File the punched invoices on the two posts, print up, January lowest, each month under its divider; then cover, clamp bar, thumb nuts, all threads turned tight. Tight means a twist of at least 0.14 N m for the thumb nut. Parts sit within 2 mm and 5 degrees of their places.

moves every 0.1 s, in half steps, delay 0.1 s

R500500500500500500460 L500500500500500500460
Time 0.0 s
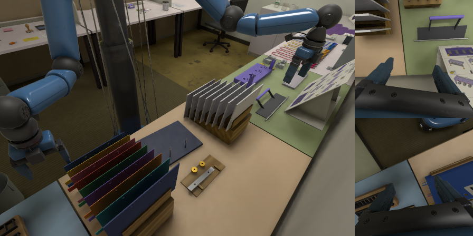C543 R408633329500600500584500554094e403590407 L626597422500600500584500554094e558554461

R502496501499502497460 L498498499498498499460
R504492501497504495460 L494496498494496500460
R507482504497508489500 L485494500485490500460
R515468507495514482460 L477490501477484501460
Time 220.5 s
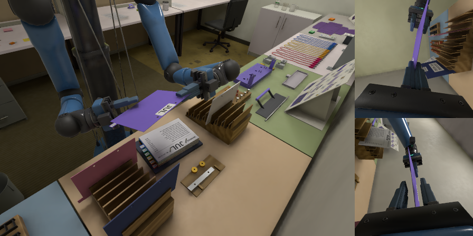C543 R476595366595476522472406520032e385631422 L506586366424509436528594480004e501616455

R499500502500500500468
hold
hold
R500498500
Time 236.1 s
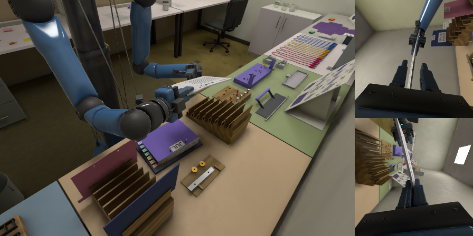C543 R515586376561509579479406527008e427615380 L516600416480467408518591463031e453631496

L487480446502500501500
R500500500 L492488466
L496494486
hold
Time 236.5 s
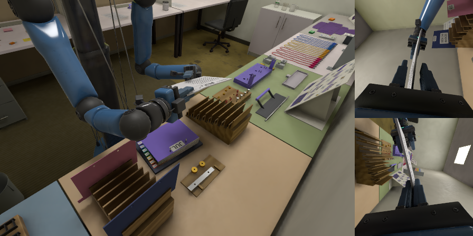C543 R515586376561509579479406527008e427615380 L514597405480468408518592464031e456631497

hold
L500500500500500500468
hold
hold
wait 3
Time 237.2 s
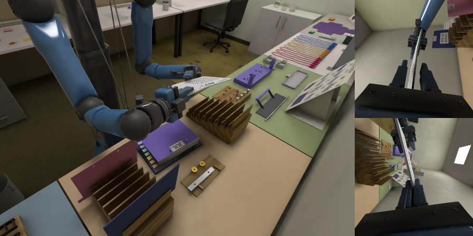C543 R515586376561509579479406527008e427615380 L514597405480468408518592464031e457631497

hold
hold
hold
hold
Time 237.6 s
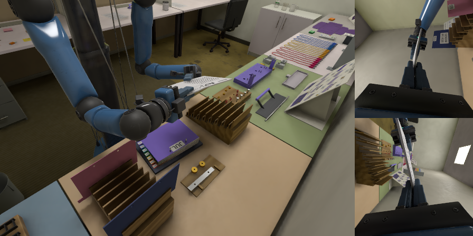C543 R515586376561509579479406527008e427615380 L514597405480468408518592464008e457631497

R500498500500500500518
hold
hold
hold
R499500497
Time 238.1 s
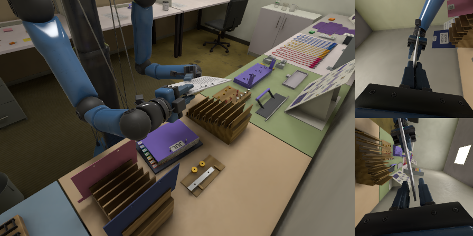C543 R515586376561509579479406527026e427615380 L514597405480468408517592464008e457631497

R492496487
R484492472
R476488451 L497500501
R469484438 L494502505
